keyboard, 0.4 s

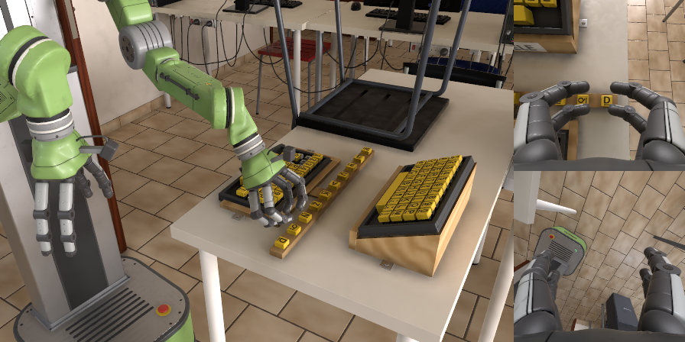R -298 443 621, 2 100 1, -11 1 -99, 126, tips 18 -74 147, 18 74 147, -18 74 147, -18 -74 147. L 45 576 782, 47 83 -29, -54 0 -84, 26, tips 18 21 131, 18 -21 131, -18 -21 131, -18 21 131. Base. Camera 653, -2 51 86, 100 4 0

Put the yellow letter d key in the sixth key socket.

L> a1 f21 s14 l1
